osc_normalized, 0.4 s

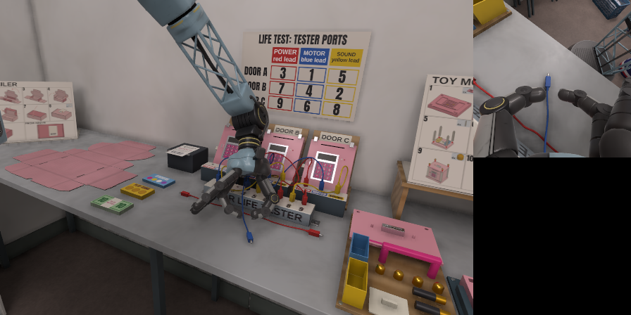R 567 346 44, -19 -63 -75, -98 13 14, 20, tips 0 -23 158, 30 125 157, 0 20 160, -30 125 157. Base. Camera 375 -188 402, 27 90 -34, 96 -27 5

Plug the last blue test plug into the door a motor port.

[0.005, -0.037, -0.029, -0.074, 0.007, 0.046, 0.74, 0.000, 0.000, 0.000, 0.000, 0.000, 0.000, 0.000, 0.000, 0.000, 0.000, 0.000, 0.000, 0.000, 0.000, 0.000]
